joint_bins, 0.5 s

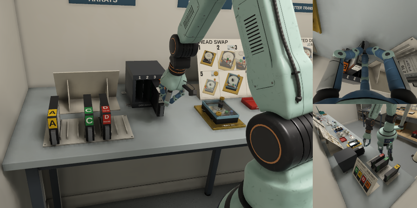R joints 48 18 120 9 17 -87, 313 -375 114, 19 -28 -94, 84 55 1, 9, tips 0 -14 146, 10 6 145, -10 6 145. Torso joints 280. Camera 111 519 560, 24 -86 -45, -95 -30 7

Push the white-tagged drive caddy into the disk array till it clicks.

130 152 94 120 131 134 26 128 121 133 140 135 135 116 135 136 128
